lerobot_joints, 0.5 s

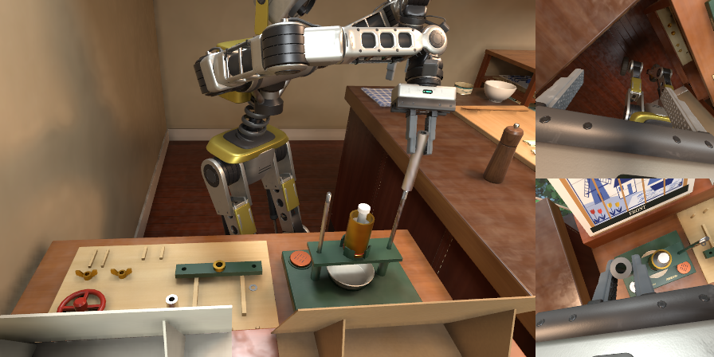R joints 115 13 -103 75 -98 101 -74, 558 -121 382, 37 -44 -82, -77 -64 0, 21. L joints 137 63 -103 119 -57 105 -122, 318 256 411, 0 0 -100, 0 -100 0, 110. Torso joints 430. Base. Camera 775 -802 703, -57 63 -54, 72 69 5
{"right_j1.pos": 115.2, "right_j2.pos": 12.5, "right_j3.pos": -103.1, "right_j4.pos": 74.7, "right_j5.pos": -97.9, "right_j6.pos": 100.9, "right_j7.pos": -73.8, "right_grip.pos": 19, "left_j1.pos": 137.3, "left_j2.pos": 63.2, "left_j3.pos": -103.1, "left_j4.pos": 118.6, "left_j5.pos": -57.1, "left_j6.pos": 105.5, "left_j7.pos": -122.4, "left_grip.pos": 100, "t1.pos": 429.7, "forward.pos": 0.0, "left.pos": 0.0, "turn_left.pos": 0.0}

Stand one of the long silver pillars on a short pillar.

{"right_j1.pos": 114.5, "right_j2.pos": 12.7, "right_j3.pos": -103.5, "right_j4.pos": 75.4, "right_j5.pos": -98.4, "right_j6.pos": 100.3, "right_j7.pos": -73.0, "right_grip.pos": 13, "left_j1.pos": 137.3, "left_j2.pos": 63.2, "left_j3.pos": -103.1, "left_j4.pos": 118.6, "left_j5.pos": -57.1, "left_j6.pos": 105.5, "left_j7.pos": -122.4, "left_grip.pos": 100, "t1.pos": 429.8, "forward.pos": 0.0, "left.pos": -0.1, "turn_left.pos": 0.0}
